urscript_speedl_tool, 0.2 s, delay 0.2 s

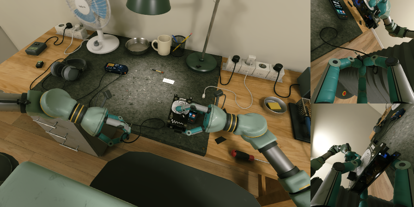R 83 467 329, -96 1 28, 1 100 0, 57, tips 0 -11 146, 38 31 146, -38 31 147. L -89 496 260, 86 50 -13, 46 -86 -22, 2, tips 0 11 134, 5 -6 133, -6 -4 132. Camera 627, 0 79 61, 100 0 0

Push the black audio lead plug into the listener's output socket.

speedl(in_tool([0.000, 0.000, 0.000, 0.00, 0.00, 0.00]), a=5) # right
rq_move(180) # right
set_thumb([0.000, 0.000, 0.000]) # right
set_index([0.000, 0.000, 0.000]) # right
set_middle([0.000, 0.000, 0.000]) # right
speedl(in_tool([0.015, 0.053, 0.176, -0.68, -0.03, -0.12]), a=5) # left
rq_move(255) # left
set_thumb([0.000, 0.000, 0.000]) # left
set_index([0.000, 0.000, 0.000]) # left
set_middle([0.000, 0.000, 0.000]) # left
